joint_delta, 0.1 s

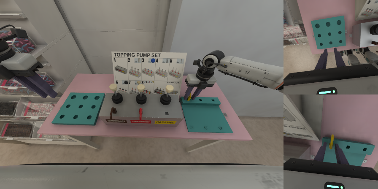R joints 80 50 -90 88 -95 83 -140, 496 -300 31, -3 0 -100, -3 -100 0, 36. L joints 111 77 -97 112 -81 101 -146, 385 384 207, 0 0 -100, -3 -100 0, 28. Torso joints 353. Base. Head 0 52. Camera 145 0 513, 61 0 -79, 0 -100 0

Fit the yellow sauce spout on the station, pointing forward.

R497500499499497495500464 E500500
